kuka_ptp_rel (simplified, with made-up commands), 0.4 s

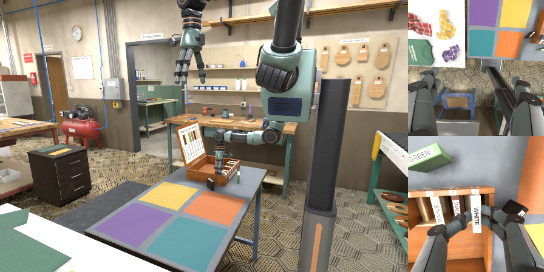R joints 8 7 79 9 -88 -92, 454 -277 885, -1 4 -100, -1 100 4, 11, tips 0 -13 145, 12 14 146, -12 14 147. L joints 19 145 127 -33 78 -70, 315 327 1462, 0 0 -100, 0 -100 0, 126, tips 0 75 145, 12 -74 147, -12 -74 147. Torso joints 928. Base. Camera -45 986 1458, 42 -87 -24, -90 -44 0

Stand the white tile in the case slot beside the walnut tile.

R: PTP_REL {A1 0.04, A2 0.15, A3 -0.21, A4 0.15, A5 0.15, A6 -0.06}
R: GRIP(9.7)
R: SET_thumb({thumb_x 0.0, thumb_y -17.3, thumb_z 6.9})
R: SET_index({index_x 0.0, index_y 12.7, index_z 4.9})
R: SET_middle({middle_x 0.0, middle_y 12.8, middle_z 4.9})
L: PTP_REL {A1 -0.05, A2 0.06, A3 -0.03, A4 0.04, A5 -0.03, A6 -0.04}
